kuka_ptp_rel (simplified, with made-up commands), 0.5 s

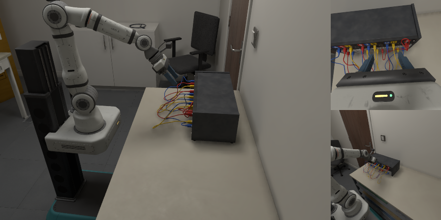R joints -13 -12 128 -17 25 24, 497 72 237, 64 2 -77, 3 -100 0, 70. Torso joints 370. Base. Camera 629 -1067 745, -13 85 -51, 99 15 -1

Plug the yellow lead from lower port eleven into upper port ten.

END
